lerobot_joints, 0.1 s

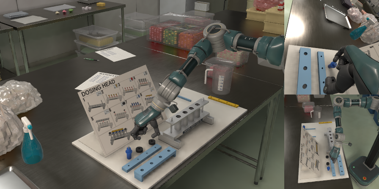R joints 91 37 -119 96 56 -33 54, 585 -54 126, -2 2 -100, 87 49 -1, 28, tips 16 16 109, 16 74 107, 7 44 74, -10 40 66, -21 39 59. Torso joints 778. Base. Camera 343 966 861, 22 -87 -45, -97 -24 -1
{"j1.pos": 91.1, "j2.pos": 36.5, "j3.pos": -118.7, "j4.pos": 96.2, "j5.pos": 55.7, "j6.pos": -33.2, "j7.pos": 53.9, "grip.pos": 29, "thumb_x.pos": 15.7, "thumb_y.pos": 15.8, "thumb_z.pos": 109.5, "index_x.pos": 16.4, "index_y.pos": 74.0, "index_z.pos": 107.2, "middle_x.pos": 6.6, "middle_y.pos": 43.6, "middle_z.pos": 74.1, "ring_x.pos": -9.9, "ring_y.pos": 39.8, "ring_z.pos": 65.7, "little_x.pos": -21.0, "little_y.pos": 39.0, "little_z.pos": 59.4, "t1.pos": 778.4, "forward.pos": 0.0, "left.pos": 0.0, "turn_left.pos": 0.0}

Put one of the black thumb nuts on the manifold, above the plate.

{"j1.pos": 91.9, "j2.pos": 36.7, "j3.pos": -123.2, "j4.pos": 90.5, "j5.pos": 72.5, "j6.pos": -23.2, "j7.pos": 29.9, "grip.pos": 24, "thumb_x.pos": 16.7, "thumb_y.pos": 17.8, "thumb_z.pos": 106.5, "index_x.pos": 16.4, "index_y.pos": 76.0, "index_z.pos": 107.2, "middle_x.pos": 5.6, "middle_y.pos": 43.6, "middle_z.pos": 74.1, "ring_x.pos": -9.9, "ring_y.pos": 40.8, "ring_z.pos": 65.7, "little_x.pos": -21.0, "little_y.pos": 39.0, "little_z.pos": 60.4, "t1.pos": 779.7, "forward.pos": 0.0, "left.pos": -0.1, "turn_left.pos": 0.0}
